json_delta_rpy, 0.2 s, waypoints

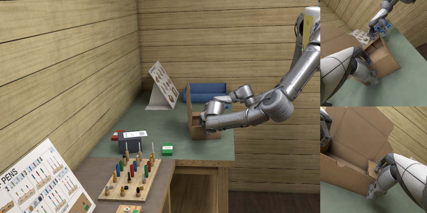R 581 -185 62, 47 9 -88, 88 3 47, 27, tips 15 21 122, 17 81 122, 7 47 80, -11 43 71. L 597 40 44, 16 -25 -95, -28 91 -29, 0, tips 18 -42 121, 20 -65 122, 7 -50 68, -11 -47 61. Base. Camera 500 1900 720, 17 -95 -27, -99 -16 -5

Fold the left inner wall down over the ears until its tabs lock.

{"right": {"position": {"x": -0.3, "y": -0.8, "z": -12.4}, "rotation": {"roll": -0.1, "pitch": 1.2, "yaw": -0.1}, "grip": 0.25, "thumb": {"thumb_x": 0.2, "thumb_y": 0.4, "thumb_z": 0.0}, "index": {"index_x": 0.1, "index_y": -1.3, "index_z": 2.0}, "middle": {"middle_x": 0.0, "middle_y": 0.2, "middle_z": 0.0}, "ring": {"ring_x": 0.0, "ring_y": 0.0, "ring_z": 0.1}}, "left": {"position": {"x": -2.7, "y": -1.7, "z": -4.6}, "rotation": {"roll": -5.9, "pitch": -2.2, "yaw": 0.7}, "thumb": {"thumb_x": 1.0, "thumb_y": -15.5, "thumb_z": -6.4}, "index": {"index_x": 1.3, "index_y": 13.3, "index_z": -7.3}, "middle": {"middle_x": 0.0, "middle_y": 0.5, "middle_z": -0.2}, "ring": {"ring_x": 0.0, "ring_y": -0.1, "ring_z": 0.0}}, "base": {"forward": -0.2, "left": -0.7, "turn_left": 0.0}}
